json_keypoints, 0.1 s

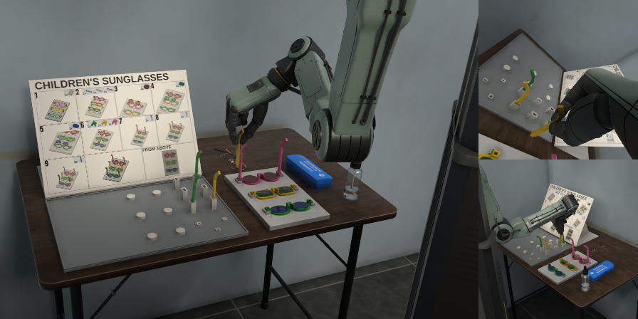R 401 -323 170, 19 -9 -98, 81 57 11, 0, tips 19 49 148, 22 66 149, 8 54 76, -13 51 68. Base. Camera 8 897 722, 27 -86 -43, -94 -33 6
{"arm": {"points": [378.2, -313.1, 287.4, 392.7, -329.1, 168.9, 408.9, -317.6, 171.0], "thumb": [19.2, 48.8, 147.8], "index": [22.0, 65.9, 149.4], "middle": [8.4, 54.5, 76.0], "ring": [-13.5, 51.3, 67.6]}, "base": [0.0, 0.0, 0.000]}

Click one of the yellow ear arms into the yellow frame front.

{"arm": {"points": [328.3, -353.4, 276.0, 340.5, -368.3, 157.2, 356.8, -356.9, 159.1], "thumb": [23.6, 77.4, 134.6], "index": [27.8, 38.7, 136.0], "middle": [8.4, 53.6, 76.5], "ring": [-13.4, 50.9, 67.8]}, "base": [0.2, 0.1, 0.000]}
